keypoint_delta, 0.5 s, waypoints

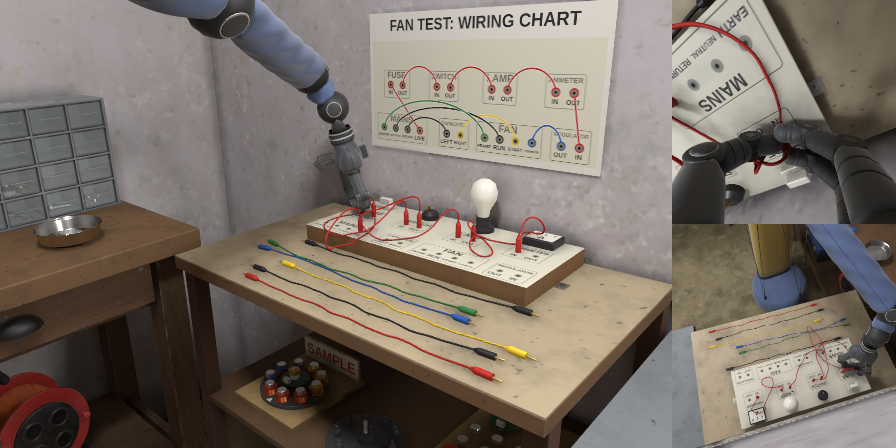R 48 439 1425, 24 97 5, -18 0 98, 0, tips 0 -12 158, 15 -2 156, -15 9 159. Base. Camera 496, -1 32 95, 100 4 0

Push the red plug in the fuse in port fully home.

R502501502499500496497500505t500505496i500507501m500497497
